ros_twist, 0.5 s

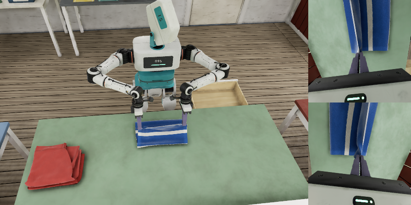R 534 -161 925, 27 1 -96, 96 1 27, 4. L 532 129 926, 27 0 -96, -96 -1 -27, 4. Base. Camera 1376 -173 2125, -65 8 -75, 11 99 1

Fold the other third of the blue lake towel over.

right_twist: {linear: {x: -0.058, y: -0.002, z: -0.046}, angular: {x: -0.01, y: -0.20, z: -0.02}}
right_gripper: {position: 0.003}
left_twist: {linear: {x: -0.056, y: 0.001, z: -0.046}, angular: {x: 0.00, y: -0.20, z: 0.00}}
left_gripper: {position: 0.000}
cmd_vel: {linear: {x: 0.000, y: 0.000}, angular: {z: 0.000}}
